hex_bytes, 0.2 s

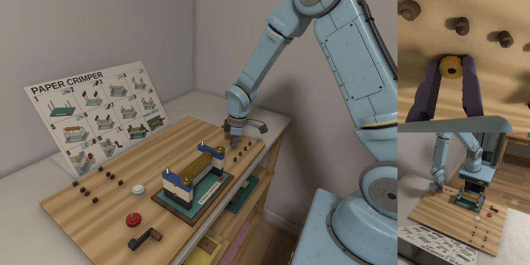R 140 443 645, 0 100 0, -10 0 -99, 26. Camera 1277, 1 52 85, 100 -2 0

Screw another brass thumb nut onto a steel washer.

7EC8197497FF800730FFF
